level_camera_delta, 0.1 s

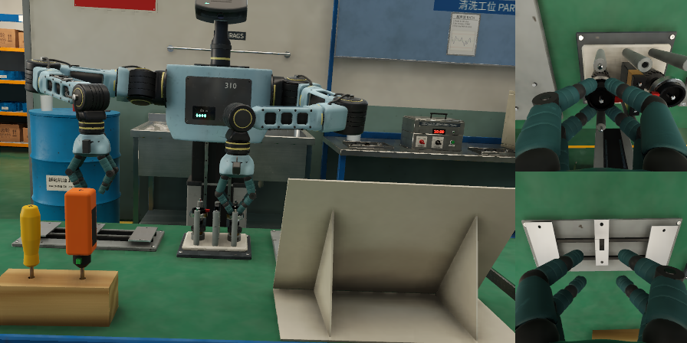R -397 289 1160, 0 100 0, 100 0 3, 39, tips 18 -28 131, 19 27 131, -19 27 131, -19 -27 131. L -39 317 1133, 0 100 0, -100 0 -2, 8, tips 19 12 130, 19 -12 130, -19 -13 130, -19 13 130. Base. Camera 415, 1 19 98, 100 -5 0

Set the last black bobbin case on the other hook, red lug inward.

R500500500500500500501t500500500i500501500m500501500r500500500 L501503500500500500492t500494498i500508497m500510496r500491496 B500500500
